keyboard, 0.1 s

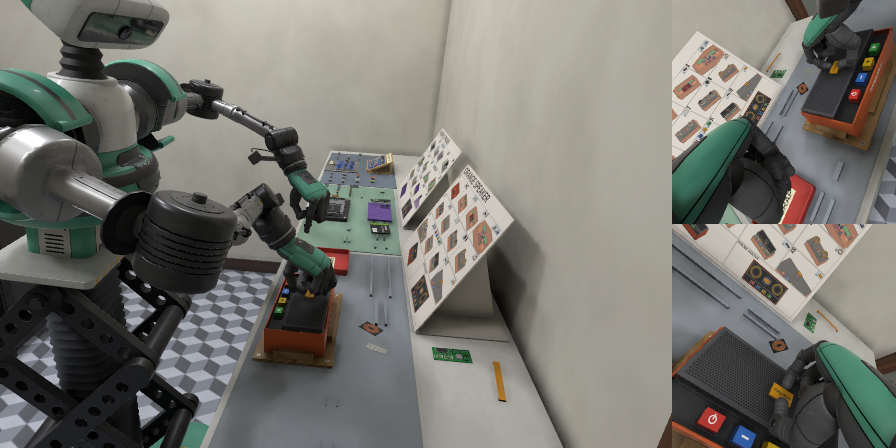R -25 474 787, 0 100 1, 100 0 -7, 4, tips 18 32 107, 19 59 108, 6 45 63, -10 43 56, -22 42 51. L -47 416 1008, 1 100 0, -77 0 64, 0, tips 21 -44 81, 17 -48 125, 6 -44 74, -10 -40 66, -22 -39 60. Base. Camera 1347, 2 37 93, 100 -5 0

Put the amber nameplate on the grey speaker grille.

R> f1 x4
